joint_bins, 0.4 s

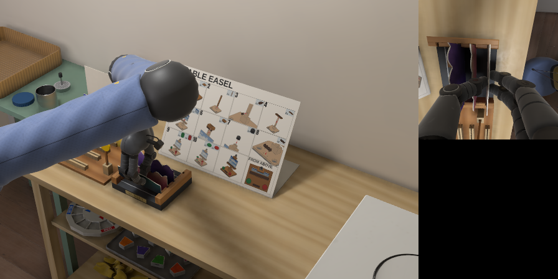R joints -31 116 17 120 -64 12 -24, 581 -539 85, 1 1 -100, -92 39 0, 0, tips 0 -10 176, 15 9 178, -15 10 178. Torso joints 605. Base. Camera -790 -1045 1269, 79 17 -59, 21 -98 0

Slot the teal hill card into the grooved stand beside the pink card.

136 121 124 144 131 96 137 0 128 128 128 128 128 128 128 128 128 128 128 128 128
